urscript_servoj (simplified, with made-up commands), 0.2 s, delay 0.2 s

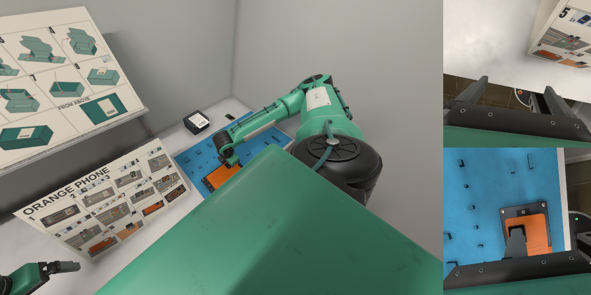R joints 65 66 -104 129 53 -82 163, 366 -336 47, 0 -23 -97, -100 2 -1, 0. L joints 21 71 -35 137 69 -94 56, 365 333 154, 0 0 -100, 2 -100 0, 110. Torso joints 709. Base. Head -42 53. Camera 109 -49 689, 44 -40 -80, -67 -75 0
right: servoj([1.1425, 1.1530, -1.8094, 2.2587, 0.9251, -1.4333, 2.8416])
right: rq_move(255)
left: servoj([0.3617, 1.2407, -0.6026, 2.3899, 1.1991, -1.6475, 0.9766])
left: rq_move(0)
set_torso([0.709])
set_base([0.000, 0.000, 0.0000])
set_head([-0.7290, 0.9298])

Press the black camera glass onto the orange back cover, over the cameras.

right: servoj([1.1220, 1.2586, -1.7667, 2.2425, 1.0346, -1.2071, 2.6972])
left: servoj([0.3619, 1.2404, -0.6026, 2.3890, 1.1992, -1.6476, 0.9760])
